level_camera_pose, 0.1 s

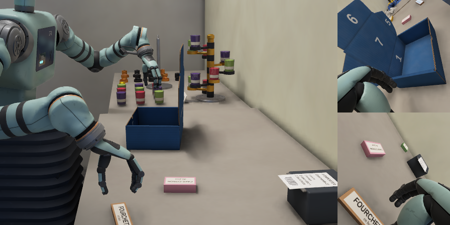R -111 385 875, 3 99 -13, 97 0 24, 47, tips 12 9 105, 18 69 106, 3 69 106. L -74 313 1681, 0 100 0, -60 0 80, 55, tips 12 -5 105, 17 -73 105, 4 -73 105. Base. Camera 464, 0 25 97, 100 2 0
R472596469503599487597500524047t500500500i500500500m500500500 L482578670500600500440500580055t500500500i500500500m500500500 B500500500

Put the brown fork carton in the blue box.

R472598468503599487597500524045t500502500i500499500m500499500 L482578670500600500440500580056m500501500
